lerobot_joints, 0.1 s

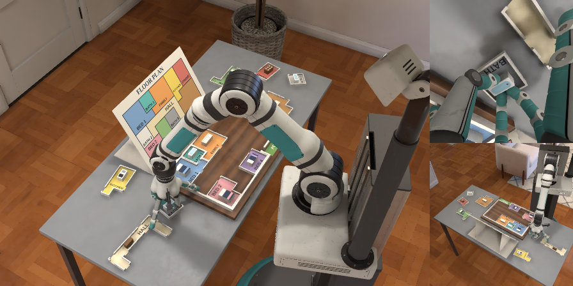R joints 6 38 112 0 31 29, 545 -47 27, 0 0 -100, 83 -56 0, 17, tips 0 -17 146, 107 -35 134, 10 14 146, -9 13 147, -108 -35 133. Torso joints 684. Base. Camera 214 949 1505, 11 -66 -75, -99 -17 0
{"j1.pos": 5.5, "j2.pos": 37.6, "j3.pos": 111.7, "j4.pos": -0.5, "j5.pos": 30.6, "j6.pos": 28.8, "grip.pos": 11, "thumb_x.pos": 0.0, "thumb_y.pos": -16.9, "thumb_z.pos": 146.3, "index_x.pos": 107.4, "index_y.pos": -35.0, "index_z.pos": 134.1, "middle_x.pos": 9.5, "middle_y.pos": 13.7, "middle_z.pos": 145.8, "ring_x.pos": -9.1, "ring_y.pos": 13.4, "ring_z.pos": 146.7, "little_x.pos": -108.2, "little_y.pos": -34.9, "little_z.pos": 133.2, "t1.pos": 684.4, "forward.pos": 0.0, "left.pos": 0.0, "turn_left.pos": 0.0}

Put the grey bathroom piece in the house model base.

{"j1.pos": 5.5, "j2.pos": 36.6, "j3.pos": 112.0, "j4.pos": -0.4, "j5.pos": 31.3, "j6.pos": 28.8, "grip.pos": 2, "thumb_x.pos": 0.0, "thumb_y.pos": -6.9, "thumb_z.pos": 141.5, "index_x.pos": 101.4, "index_y.pos": -33.0, "index_z.pos": 139.1, "middle_x.pos": 6.2, "middle_y.pos": 6.7, "middle_z.pos": 141.9, "ring_x.pos": -4.9, "ring_y.pos": 5.3, "ring_z.pos": 142.2, "little_x.pos": -102.2, "little_y.pos": -32.9, "little_z.pos": 138.2, "t1.pos": 684.5, "forward.pos": -0.1, "left.pos": -0.1, "turn_left.pos": 0.0}
